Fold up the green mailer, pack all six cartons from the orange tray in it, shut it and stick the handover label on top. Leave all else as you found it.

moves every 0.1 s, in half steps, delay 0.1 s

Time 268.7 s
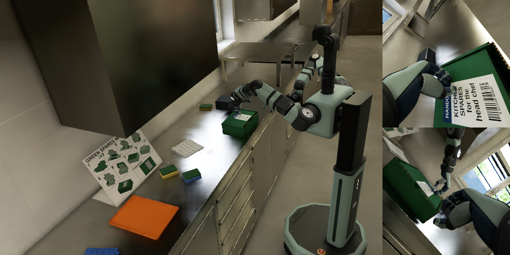C529 R598743717452584524421446530040t512514605i517565605m503566606r490566602e683677741 L550748728505600500495500400016t513475604i518447605m503446605r490446602e568671642

R563490526489488468500e602490494 L523514479
R565494526487488468500e592498489 L508524492
R570494522487490466500e586504489 L494506487
R578494518488490466500e577508485 L483484469
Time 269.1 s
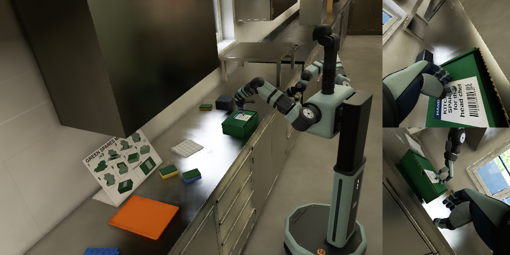C529 R613741722472595513409469527040t512514605i517565605m503566606r490566602e706675740 L555749725505600501495501400016t513475604i518447605m503447604r490446602e569668640

R580494513488488466500 L474482459
R579494507488488466500 L476496459
R555494503492492477500 L484514471
R523498502 L494524487
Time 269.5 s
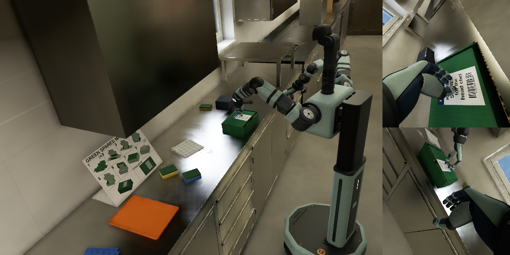C529 R631740726496600502402495520040t512513605i517565605m503566606r490566602e722677736 L550748718505600500495500400016t513475604i518447605m503446605r490446602e567665635

R502500501499500496500 L508508492
L522486481
L530484475
L534496474
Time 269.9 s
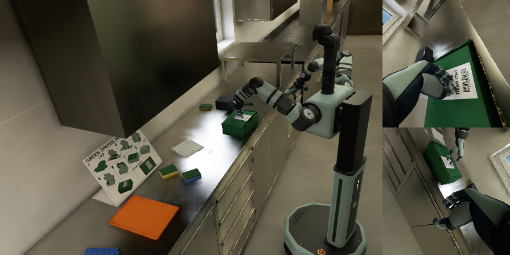C529 R634740726500600499402500519040t512513605i517565605m503566606r490566602e724677735 L552749715505600500495500400016t513475604i518447605m503447605r490446602e567664633

R503498495 L524514481
L509524493
L509506510e496512509
L517484522
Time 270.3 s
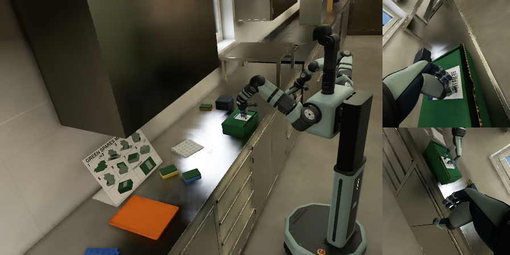C529 R635740726500600500402500519040t512513605i517565605m503566606r490566602e724677735 L557750712505600501495501400015t513475604i518447605m503448604r490446602e567661632

L524482533m500497501
L524496535m500499500
L519514522
L508522508
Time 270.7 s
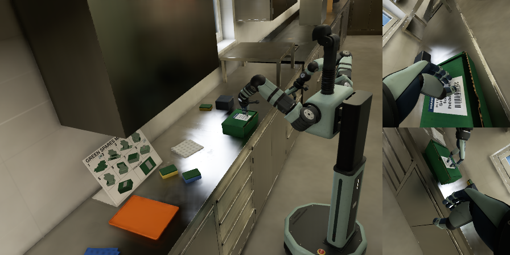C529 R635740726500600500402500519040t512513605i517565605m503566606r490566602e724678735 L561748719505600500495500400016t513475604i518447605m503446605r490446602e570662636

L501518498
L500514494
Lt500500501m500498502
hold
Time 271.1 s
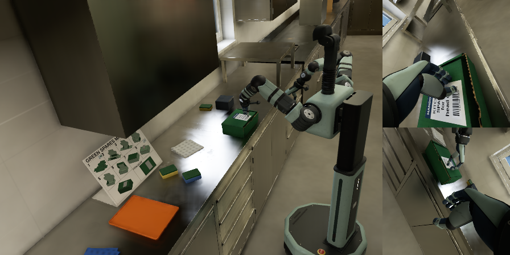C529 R635740726500600500402500519040t512513605i517565605m503566606r490566602e724677735 L562750720505600501495501400015t513475604i518447605m503448604r490446602e570664638

Lm500497502
Lm500497502
hold
Lm500496502
hold
R497498497 Lt500501500m500496503
Lm500495503
hold
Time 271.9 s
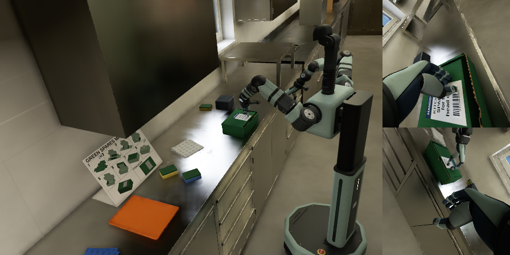C529 R635740726500600500402500519040t512513605i517565605m503566606r490566602e723677735 L562750720504600500495501400015t513475605i518447605m503448604r490446602e570664638

Lm500494503
hold
L500506494m500493503
L500476494
R499498498 L501448481t500503500i500497500m500490503r500497500
L507450442500494500500t500506500i500494500m500494500r500494500
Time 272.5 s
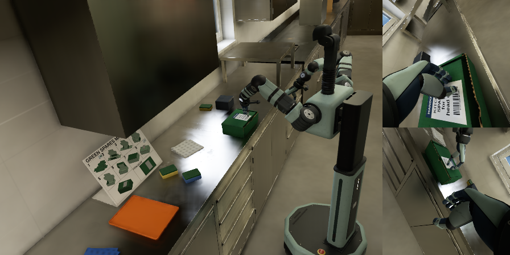C529 R634740726500600500402500519040t512513605i517565605m503566606r490566602e723677735 L562748720505600500495500400018t513475604i518447605m503444607r490446602e570662637

L511466404501490502500t500509500i500491500m500494498r500491500
L511478389501490504500t500510500i500490500m500495498r500490500
L511486389499490502500t500507500
L509492392499488502500
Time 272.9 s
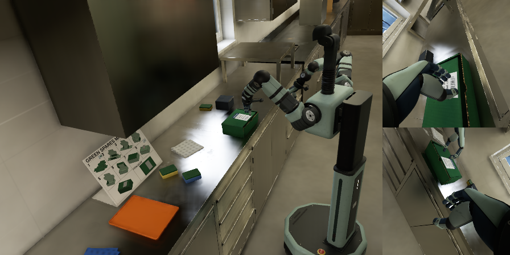C529 R635740726500600500402500519040t512513605i517565605m503566606r490566602e724677735 L564740703503600501501501400033t513483605i518438605m503436606r489438602e572651621

L510494393499488502500
L512496393499490502500
L512500393499490502500
L513502399499490502500e509496414
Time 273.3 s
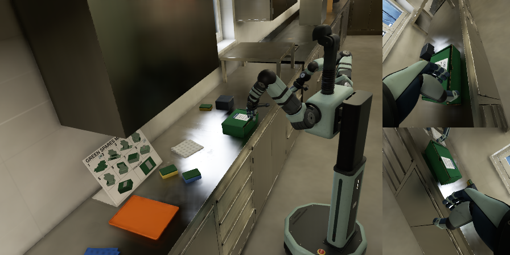C529 R634740726500600500402500519040t512513605i517565605m503566606r490566602e723677735 L566739680501600501510500400040t512487605i518434605m503434605r489434602e575645602

L510504416499492502500e506504424
L506504448e495514445
L502502477e487518466
Le490512486
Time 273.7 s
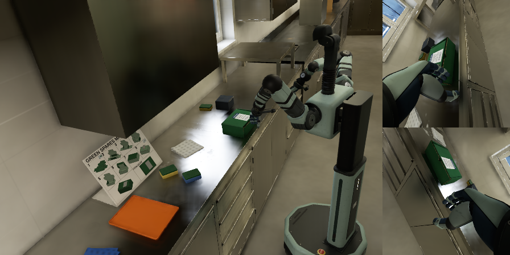C529 R634740725500600500402500519040t512513605i517565605m503566606r490566602e723677735 L568740662500600501515501401040t512487605i518434605m503434605r489434602e576645585

hold
hold
L503498497
hold
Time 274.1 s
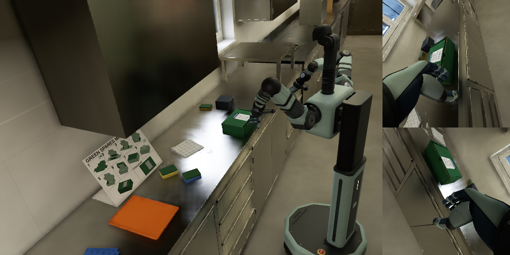C529 R634740726500600500402500519040t512513605i517565605m503566606r490566602e723677735 L568740662500600500515500401040t512487605i518434605m503434605r489434602e575647582

hold
hold
hold
hold
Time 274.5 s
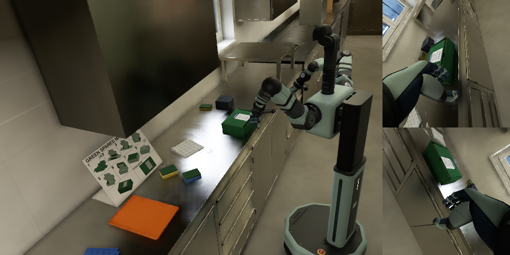C529 R634740726500600500402500519040t512513605i517565605m503566606r490566602e723677735 L568740661500600500515500401040t512487605i518434605m503434605r489434602e575647582

hold
hold
hold
hold
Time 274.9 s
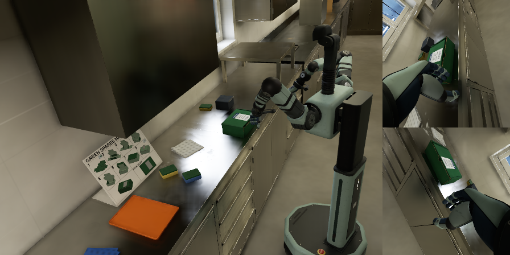C529 R634740726500600500402500519040t512513605i517565605m503566606r490566602e723677735 L568740661500600500515500401040t512487605i518434605m503434605r489434602e575647582

done
